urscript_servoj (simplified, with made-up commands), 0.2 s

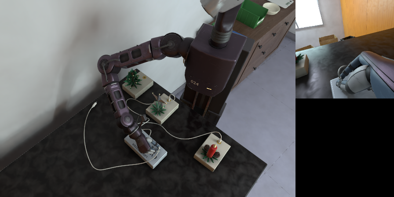R joints 44 59 -85 106 126 -23 -23, 352 -73 1072, -41 62 -67, 81 58 3, 0, tips 15 31 104, 14 46 105, 5 37 57, -8 35 50, -18 34 45. Torso joints 927. Base. Camera 735 93 2071, -50 -28 -82, -50 87 0
servoj([0.7603, 1.0364, -1.4823, 1.8535, 2.1984, -0.3997, -0.4002])
rq_move(255)
set_thumb([0.015, 0.031, 0.104])
set_index([0.014, 0.046, 0.105])
set_middle([0.005, 0.037, 0.057])
set_ring([-0.008, 0.035, 0.050])
set_little([-0.018, 0.034, 0.045])
set_torso([0.927])
set_base([0.000, 0.000, 0.0000])

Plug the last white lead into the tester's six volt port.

servoj([0.7692, 1.0420, -1.4889, 1.8650, 2.1905, -0.3963, -0.3863])
set_thumb([0.014, 0.039, 0.102])
set_index([0.015, 0.037, 0.102])
set_middle([0.005, 0.037, 0.056])
set_ring([-0.009, 0.035, 0.050])
set_little([-0.017, 0.034, 0.045])
set_base([0.000, 0.000, 0.0001])
